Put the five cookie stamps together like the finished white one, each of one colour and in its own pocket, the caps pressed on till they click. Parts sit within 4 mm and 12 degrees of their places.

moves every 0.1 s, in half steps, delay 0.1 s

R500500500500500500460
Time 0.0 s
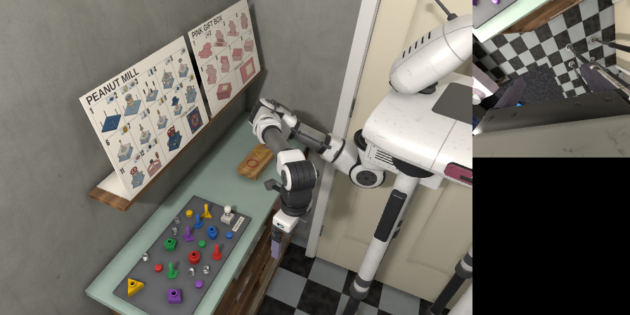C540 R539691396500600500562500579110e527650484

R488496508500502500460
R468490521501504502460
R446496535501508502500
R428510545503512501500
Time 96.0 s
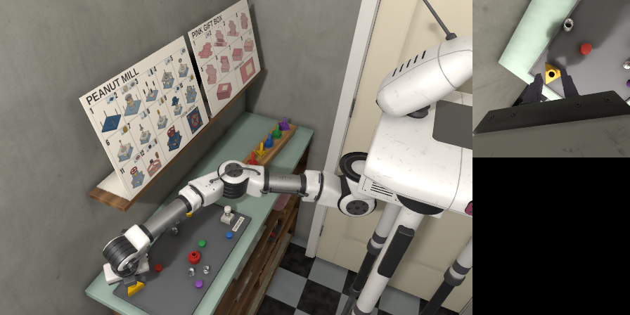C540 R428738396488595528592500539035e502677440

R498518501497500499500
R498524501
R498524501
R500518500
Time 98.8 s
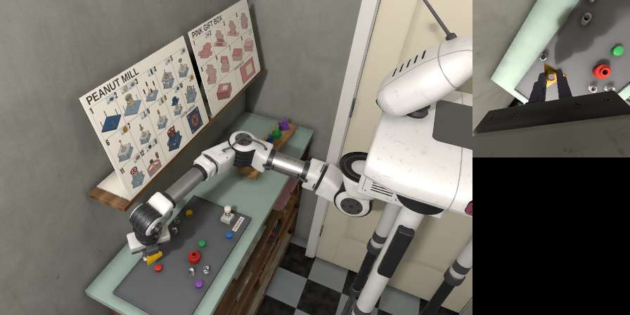C540 R441729417486595526590501543021e510669469

R561480588502496499500
R560482586500496500500
R558484587499496498500
R559484588501494497500
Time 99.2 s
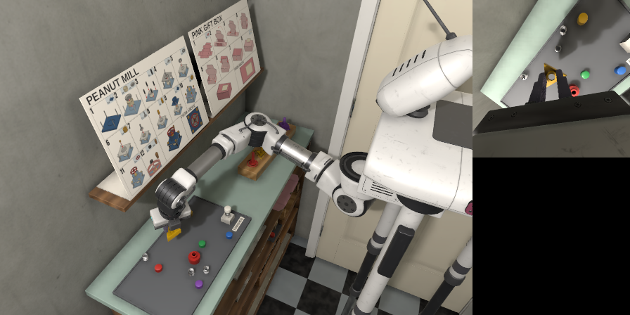C540 R454725436485595526589501546021e522665488

R559484588
R559484588500496500500
R558486587500496500500
R558486587499496498500e590500558
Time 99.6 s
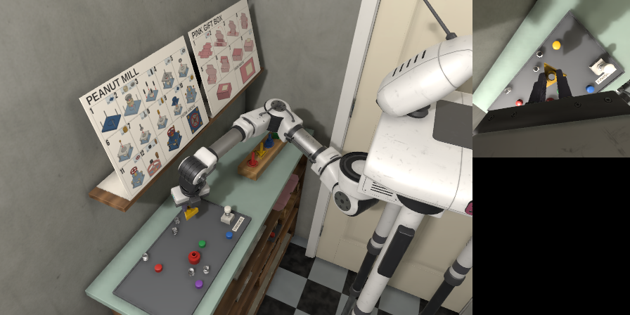C540 R467721455484595526587501549021e539662504

R558486587499496498500e591504551
R559488588502496499500e598502547
R559488588502496499500
R560488586499496498500
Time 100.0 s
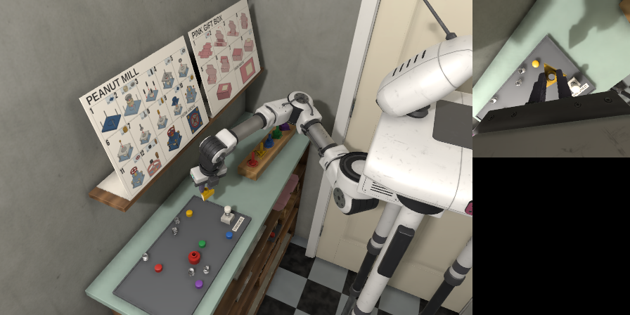C540 R480718474484595525585501552021e560662516

R560488586499496498500
R559490588500496500500
R559492588500494500500
R559492588
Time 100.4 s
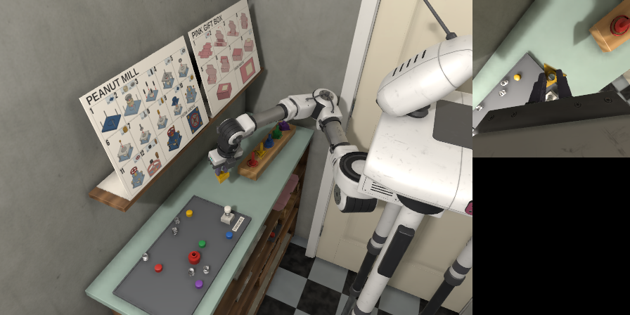C540 R492716493483595524583501555021e582663521

R558492587502496499500
R558494587502496499500e588520498
R559496588500496500500
R559496588500496500500
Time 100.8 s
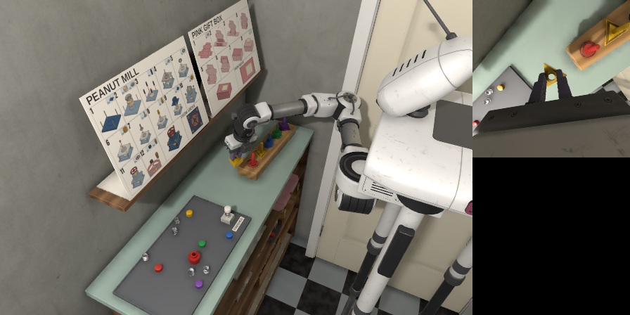C540 R505714512482595524581501558021e603666522

R559498588500496500500
R559500588502496499500
R558504587502496499500
R555508581500496500500
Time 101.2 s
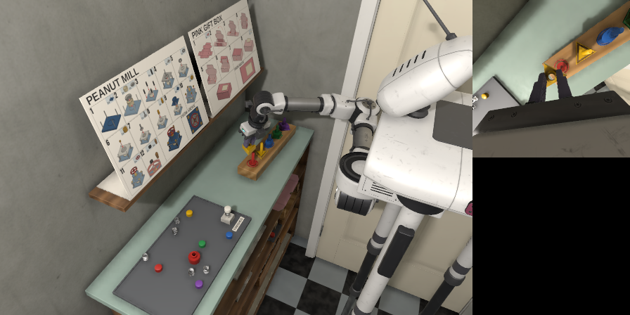C540 R518714531481595523579501561021e619670519

R551512573500496500500
R540516558
R526516540502498499500
R514510522
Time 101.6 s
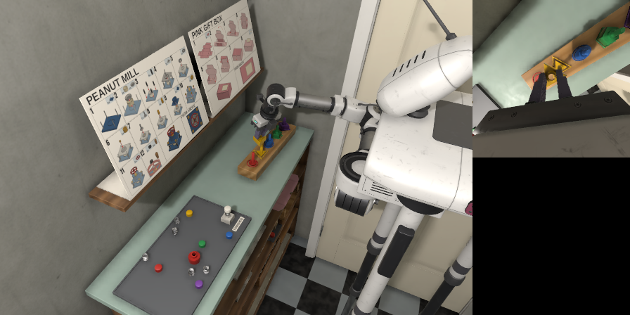C540 R529716546480595523578501563021e628674516

hold
hold
hold
R500510500
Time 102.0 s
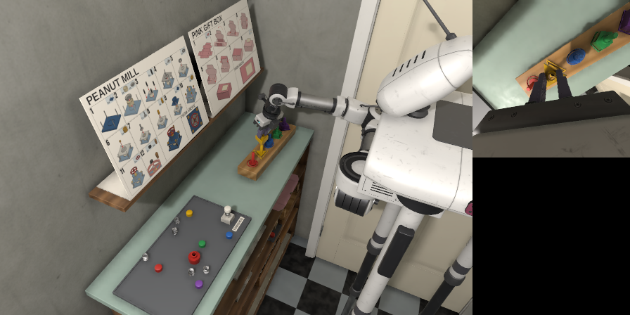C540 R530718549481595523577500563021e629675516

R500518500
R500526500
R500528500
R500532500
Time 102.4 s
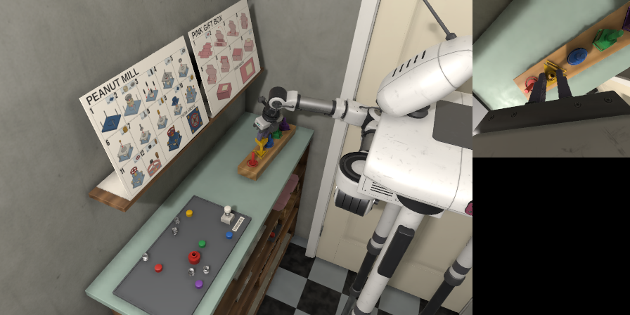C540 R530722549481595523577500563021e629676516

R500534500e501526502
R500534500e501526502
R500534500
R500528500
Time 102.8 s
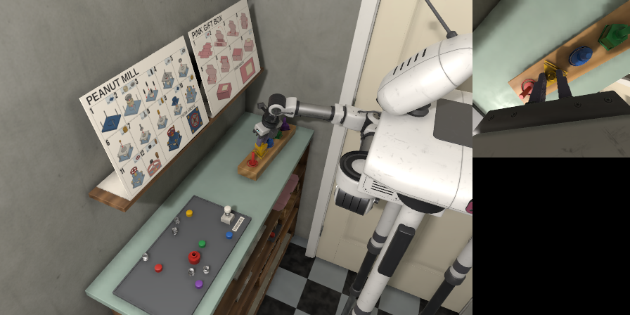C540 R530729549481595523577500563021e630681516

R500522500
R500516500
R500512500
R500508500
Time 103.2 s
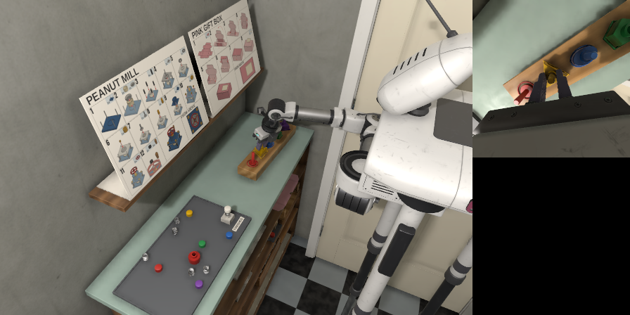C540 R530734549480595523577500563021e630683516

hold
hold
R502500499499502498511
hold
R500500500500500500500
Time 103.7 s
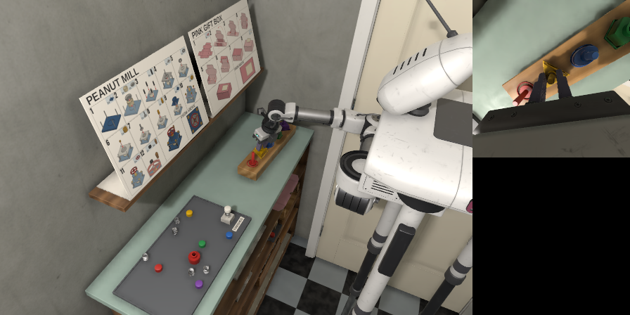C540 R530734549481595523578500563021e630684516

hold
hold
hold
R500496500
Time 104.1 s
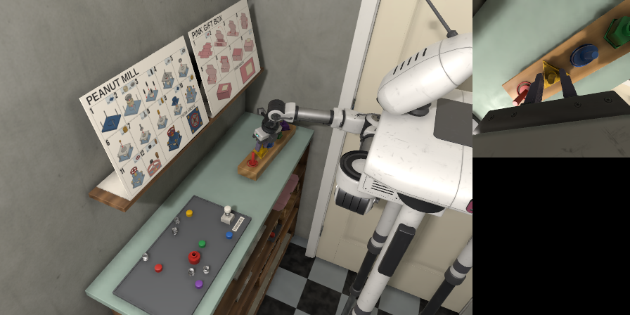C540 R531734549481595523578500563032e630684516

R498472501
R495448496501498502503
R485440472500498500500
R474448444496500497500
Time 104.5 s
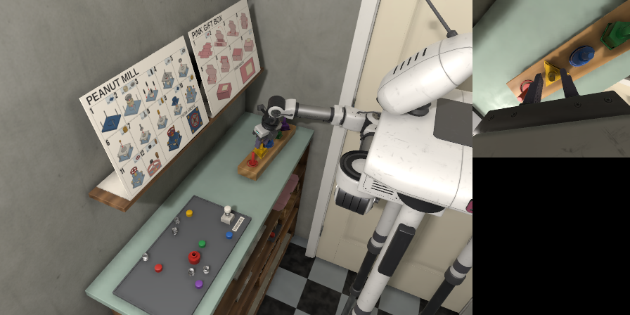C540 R530728549480595523577500563035e630681516

R462468421495500496500
R457486407495500496500
R454498402494500497500
R453502400494500497500
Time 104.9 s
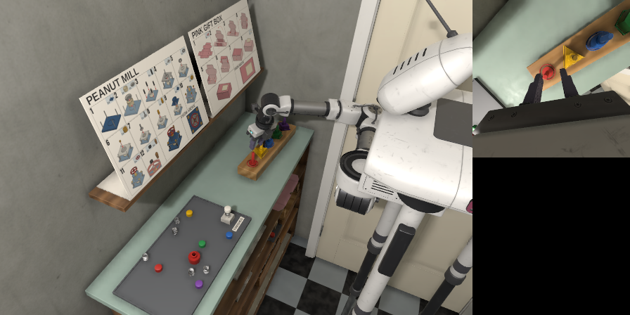C540 R523721533483596521577500564035e623674518

R453504400494500497500e434494517
R453506400494500494500e425496518
R453508400494500494500e422492515
R453510400494498497500
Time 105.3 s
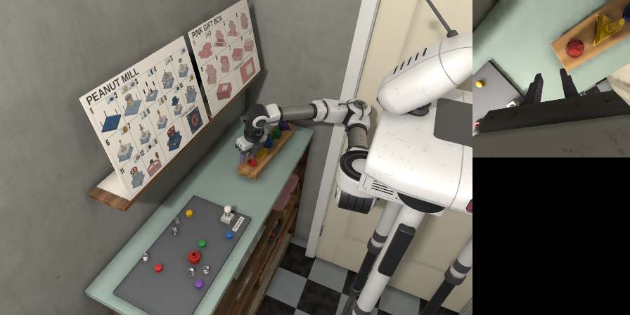C540 R513722512486598517577500563035e609672522

R456510401494498497500
R456512401494500497500
R453512400494500497500
R453514400494500497500
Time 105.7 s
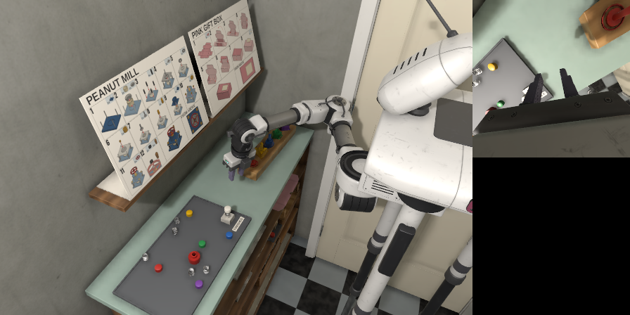C540 R503724490489599513577500564035e590670524

R454514402495500496500
R454516402495500496500
R454516402494500497500
R456518401494500497500
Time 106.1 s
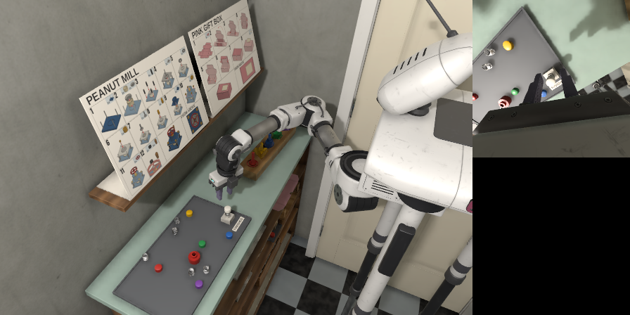C540 R493727469493599509577500564035e568669520

R454518402494498497500
R454518402494498497500
R456520401493500495500e409522449
R457522403495500496500
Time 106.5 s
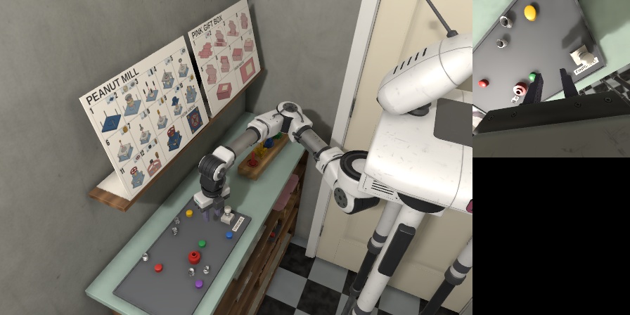C540 R483731447496600505577500564035e547671512

R458524409495500496500
R461522419495500498500
R469520435495500498500
R479518452
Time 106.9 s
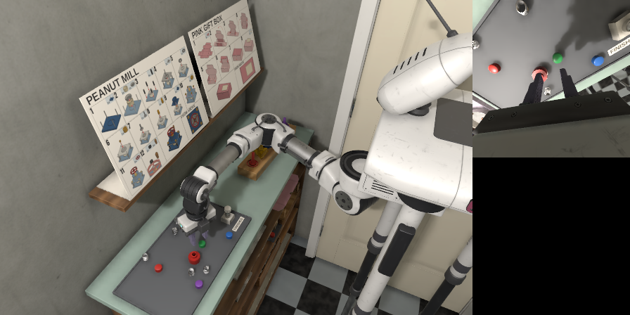C540 R474736428500600501577500564035e529675499

R488510474
hold
hold
R501500502
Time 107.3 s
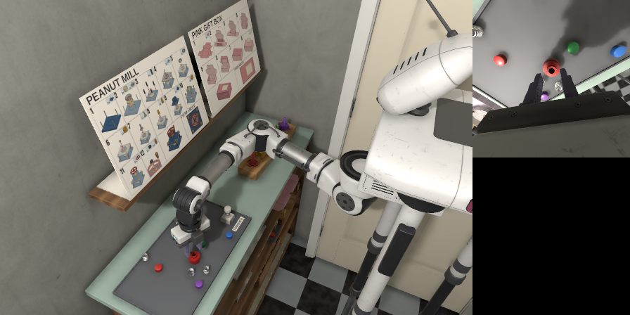C540 R471738421500600500577500564035e524677494

hold
hold
R500510500
R500518500
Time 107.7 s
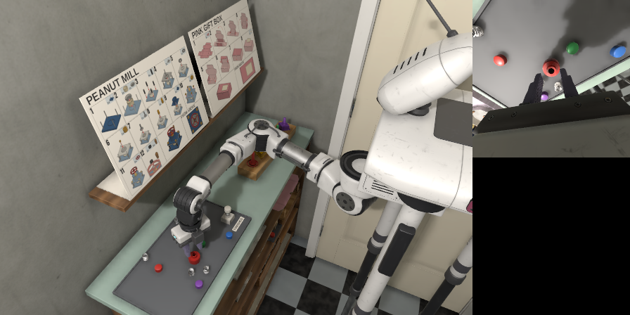C540 R471738421500600500577500564035e525677495

R500522500
R500522500
R500518500
R500512500
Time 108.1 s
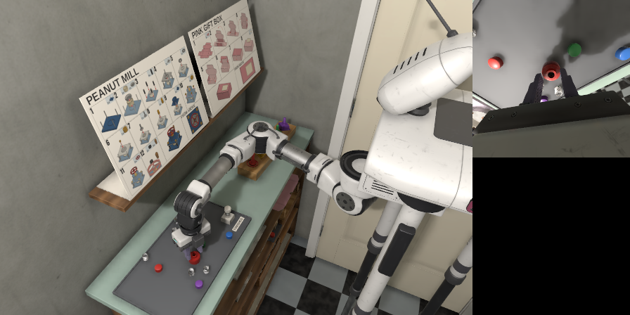C540 R471743421500600500577500564035e525679495

hold
hold
R500500500500500500465
hold
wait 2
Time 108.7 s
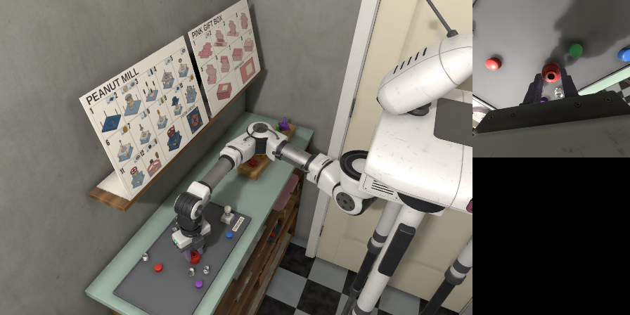C540 R471744421500600500577500564035e524680495

hold
hold
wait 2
R500474500
R503450505
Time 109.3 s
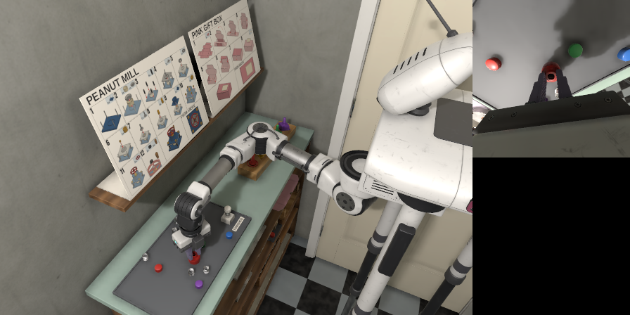C540 R471744421500600500577500564021e524680495

R514440531
R527446558
R536454578
R539462586
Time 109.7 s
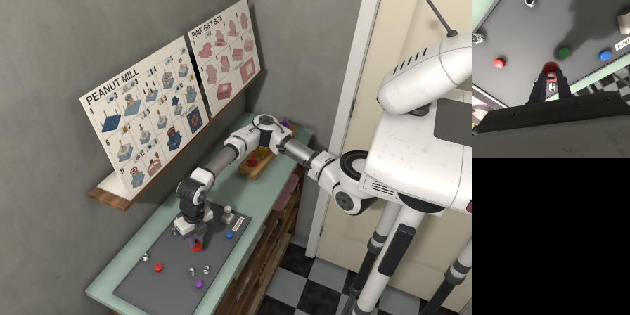C540 R474733428500600500577500564021e530674500

R540468590e575496555
R541474592
R542478591
R542478591
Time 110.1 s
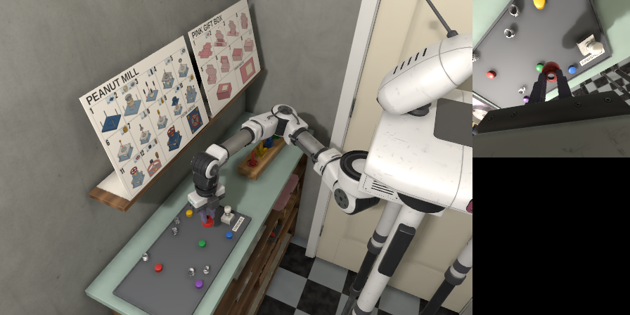C540 R483726447500600499577501564021e547672512

R542480591
R542482594
R542484594
R543484593
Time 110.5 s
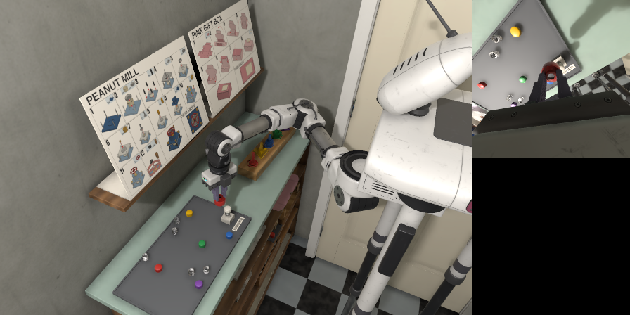C540 R492721467499600500577501564021e565671520

R543486593
R542488594
R542490594
R542490594
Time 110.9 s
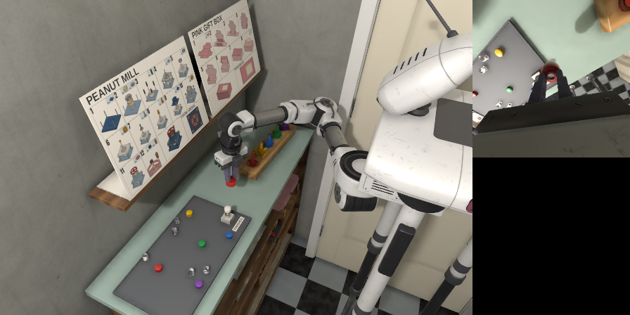C540 R501718487499600499577501564021e584672523

R544492594
R544494594e570480494
R543498593e561476492
R542498594e551494493
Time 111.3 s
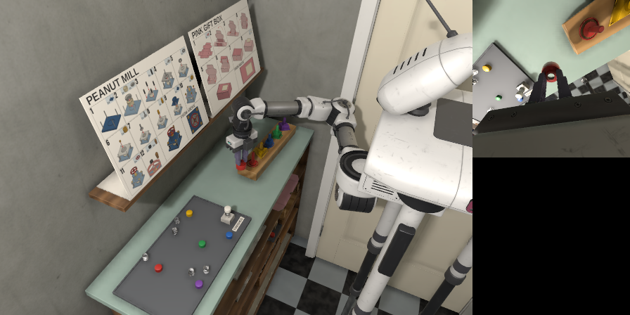C540 R511717507499600499577501564021e599671523

R539504588500500500500e545504494
R536508578e534508495
R528510560
R521512543
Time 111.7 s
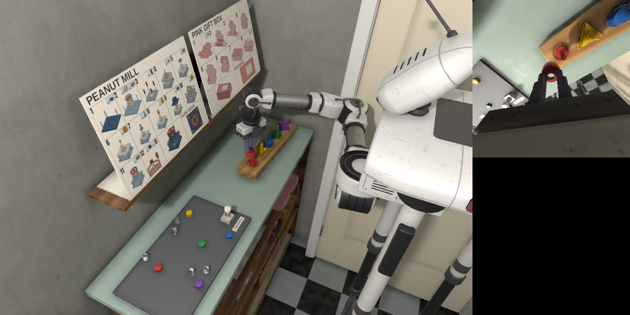C540 R519717526499600499577501564021e609671522

R511508524
hold
hold
hold
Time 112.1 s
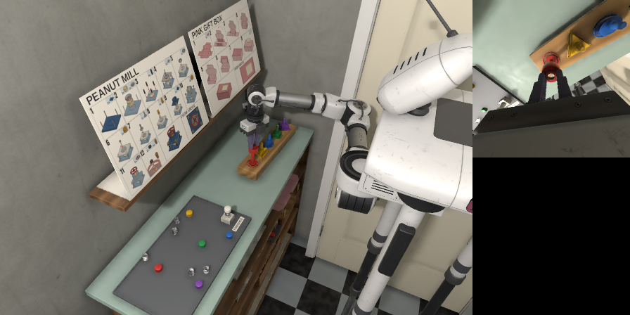C540 R522719532499600499577501564021e611673522

R500508500
R500518500
R500526500
R500530500
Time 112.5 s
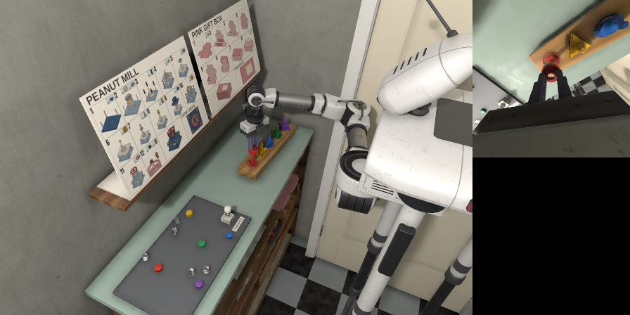C540 R522720532499600500577501564021e611673522

R500532500
R500532500
R500534500
R500532500
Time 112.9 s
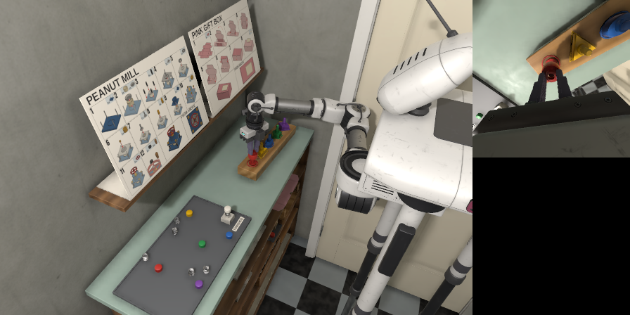C540 R522727532499600500577501564021e612677522

R500528500
R502524499
R502518499
R500512500
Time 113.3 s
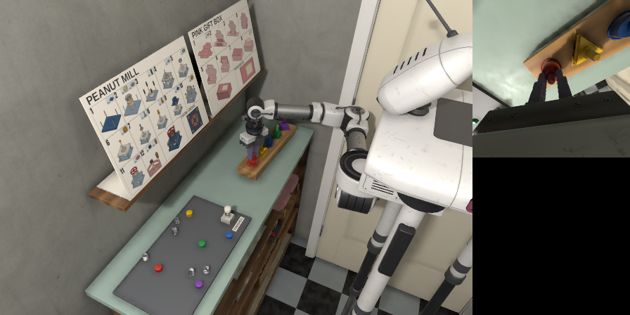C540 R522733532499600500577501564021e612680522

R498506501
hold
R500500500
hold
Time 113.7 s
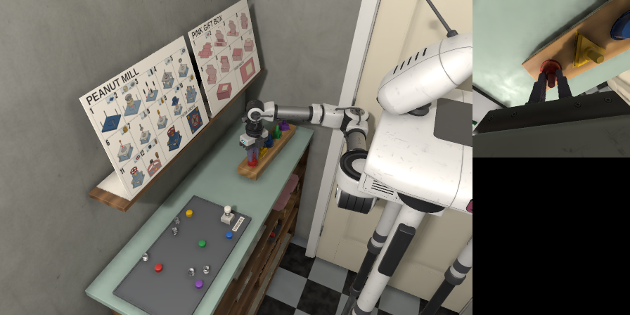C540 R522735532499600500577501564021e612681522

R500500500500500500511
hold
hold
hold
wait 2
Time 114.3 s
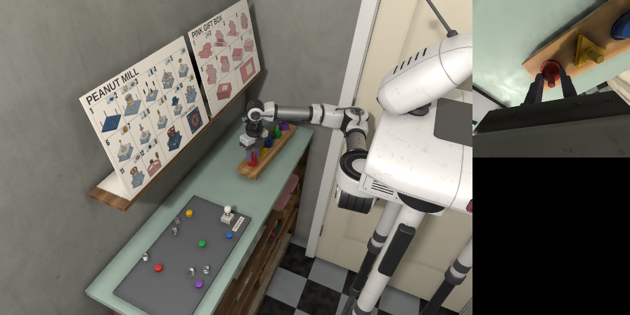C540 R522735532499600500577501564032e612681522

R500496500
R500474500
R496450497
R481438481504500503500
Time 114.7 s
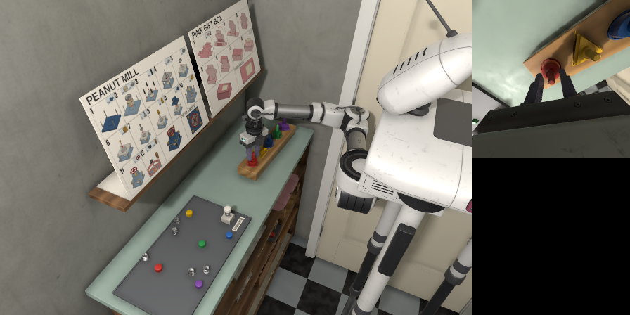C540 R522731532499600500577501564032e612679522

R461442462505500504500
R441464441507500505500
R430488429508500507500
R425500425509500509500
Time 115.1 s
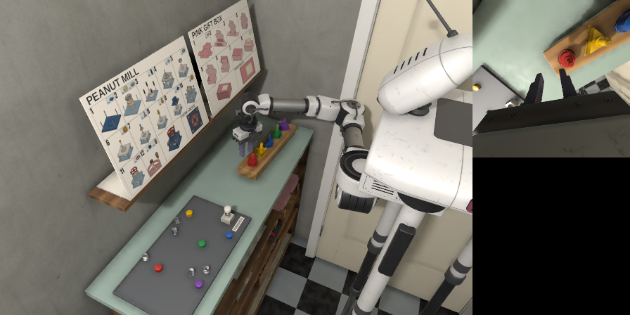C540 R512722522496600504577500564032e606673523

R425506425509500509500
R425510425509498509500
R425514425509498509500
R425516425509500509500e417502495
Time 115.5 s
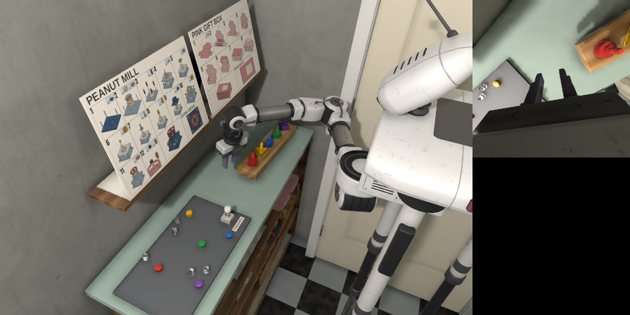C540 R496723506490599511577501564032e591671524

R427516424509500509500e413506490
R428518425509500509500
R426520426509500509500
R426520426509500509500
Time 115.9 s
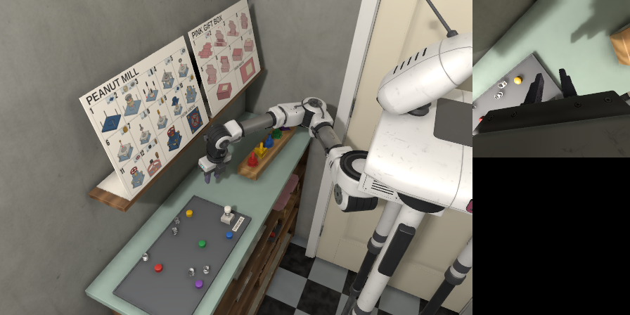C540 R480727490484597518577500564032e572671522

R428522425509500509500
R429524427509498509500
R429526427509498509500
R433528434509500509500
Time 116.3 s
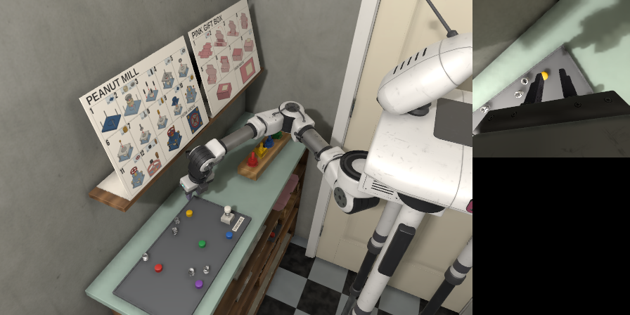C540 R464732474479595525576500565032e552671514

R440528439508500507500
R454526452507500505500e442518461
R468522465505500504500
R483512482
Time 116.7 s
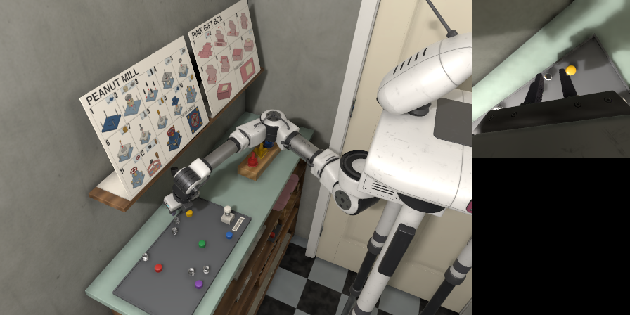C540 R453738462475592530577500564032e536674505

hold
R500500500
hold
R500502500
R501514502
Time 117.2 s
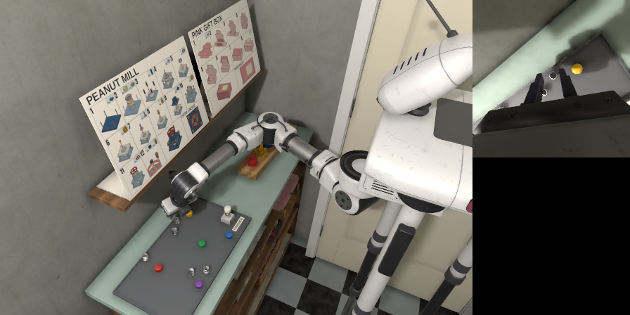C540 R451739460474592531577500564032e533675503

R499528503
R499534503500498500500
R500532500
R500524500
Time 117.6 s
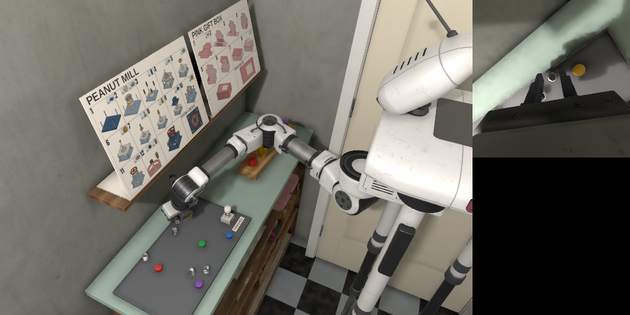C540 R451745461474592530576500565032e533677503

R500516500
R500508500
hold
hold
